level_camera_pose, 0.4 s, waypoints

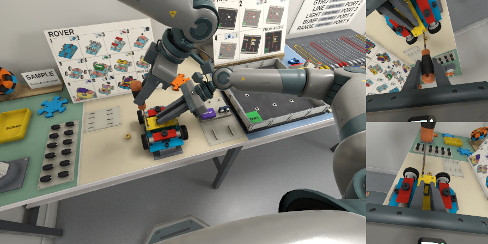R -82 497 387, -83 50 -24, -28 0 96, 15. L -122 350 355, -57 82 3, -6 0 -100, 32. Base. Camera 586, 0 80 60, 100 0 0
R480624347417550476472500596015 L470587339443582503494500400032 B500500500

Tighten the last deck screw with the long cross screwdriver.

R480625347417550475472500596000 L470587339443582503494500400000
